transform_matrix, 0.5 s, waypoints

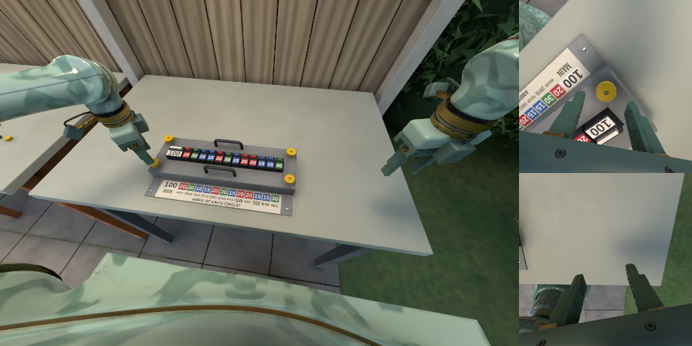R 404 -263 179, 0 0 -100, 25 -97 0, 51. L 411 384 105, -1 0 -100, 79 62 -1, 51. Base. Head 9 56. Camera 140 11 491, 55 9 -83, 15 -99 0
right matrix: 0.967 0.253 -0.003 0.404 0.253 -0.967 0.000 -0.263 -0.002 -0.001 -1.000 0.179; gripper: 0.051
left matrix: -0.617 0.787 -0.006 0.411 0.787 0.617 -0.002 0.384 0.002 -0.006 -1.000 0.105; gripper: 0.051
base: 0.000 0.000 0.000
head: 0.155 0.983

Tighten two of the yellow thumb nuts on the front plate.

right matrix: 0.420 0.907 0.000 0.410 0.907 -0.420 -0.001 -0.211 -0.001 0.000 -1.000 0.168
left matrix: -1.000 -0.004 -0.008 0.412 -0.004 1.000 0.004 0.384 0.008 0.004 -1.000 0.110
head: 0.152 0.982
